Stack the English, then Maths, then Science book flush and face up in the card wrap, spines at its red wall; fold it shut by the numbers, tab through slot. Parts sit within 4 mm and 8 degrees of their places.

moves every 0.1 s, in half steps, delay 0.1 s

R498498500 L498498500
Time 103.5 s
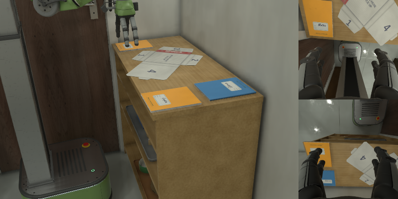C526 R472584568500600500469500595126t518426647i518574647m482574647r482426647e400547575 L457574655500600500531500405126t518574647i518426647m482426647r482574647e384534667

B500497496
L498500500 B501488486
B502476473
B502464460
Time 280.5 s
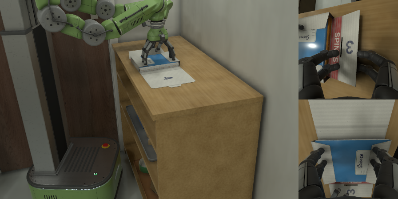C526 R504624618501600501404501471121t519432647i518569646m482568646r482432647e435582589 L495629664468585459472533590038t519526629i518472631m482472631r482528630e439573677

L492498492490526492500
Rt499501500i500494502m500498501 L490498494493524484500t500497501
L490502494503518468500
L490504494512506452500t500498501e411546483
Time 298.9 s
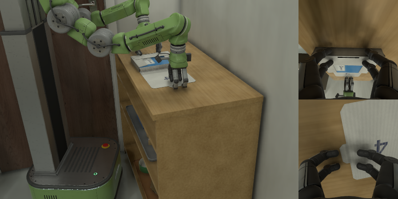C526 R521634561499600508486491599040t519472630i518527630m482528631r482472630e447587566 L493625648513589456596500529082t519549647i518451647m482451647r482547647e409584672

R498502508500508500500r500500501
R500502508500508500500t500500501 Lr500501500
R500500506504508500500
R500500506510508500500t500502501
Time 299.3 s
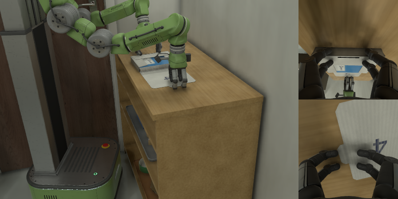C526 R521634562499600508491492599041t519470630i518527630m482528631r482472630e447587567 L493625648514589456596499529082t519549647i518451647m482451646r482547647e408584672

R498498504516504503500t500504500 Lr500502500
R498496504520502505500
R498496504518502511500t500505499 Lm500498501
R498494504513502516500t500506499
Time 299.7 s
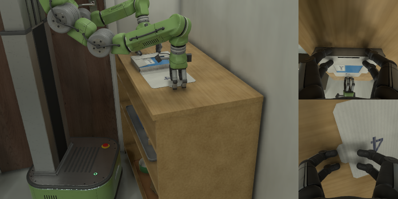C526 R522633562498599517495483598043t519469631i518527630m482528631r482472631e448586564 L493625648514589456596500529082t519549647i518451647m482452646r482547646e409584672

R500494504505500522500 Lr500503501
R498494506497500526500t500507498
R496496508493498528500t500507498
R496496508493496528500 Lm500498501r500504500
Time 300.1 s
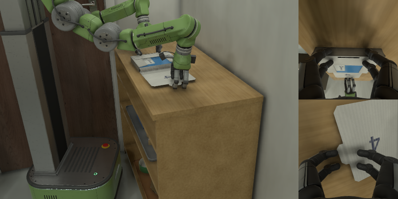C526 R521632562484596521498479598042t519470632i518527630m482528631r482472631e456579563 L493625648513589456596500529082t519549647i518451647m482451646r482547647e409584672

R494496510497492526500t500501499i500499500m500499500r500502499
R490496510499490522500t500501499i500496499m500496499r500505498 L498512500
R494496504498492512500t500499500i500501500m500500501r500499500 Lr500505500
R498496500m500501501r500498501
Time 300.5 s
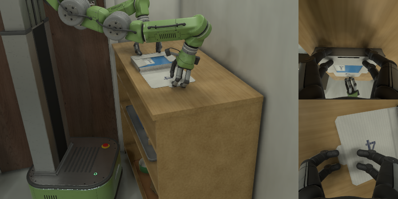C526 R520631563465592516495481598039t518472631i518526630m482527630r482474630e465569564 L493625648513589455596500528082t519549647i518451647m482451646r482547647e409584672

Ri500502501 Lm500498501
Rm500501500 Lr500506500
hold
Lr500506500
R500500500500500494500
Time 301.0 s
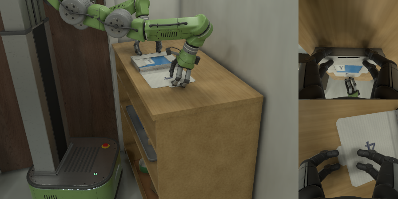C526 R519631563463592515494482598040t518472631i518528631m482528631r482472631e466568564 L493625648513589455596500528082t519549647i518451647m482451647r482548646e409584672

R502502494499500476500e460536503
R504506490495500460500 Le498504500
R500510490492496456500e420570509
R496514494491494460500
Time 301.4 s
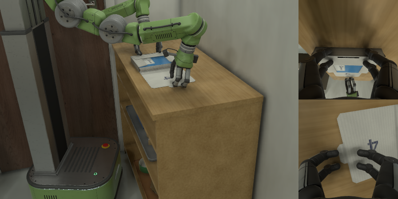C526 R521632562478597514492484598040t518472631i518528631m482528631r482472631e458576564 L493625648513588455596500528082t519549647i518451647m482451647r482550646e409584672

R500508498493496474500 Lm500497501e498506500
R498510502496500488500 Lr500503501
R500504504498504496500
R500504506500506500500 Lr500502501
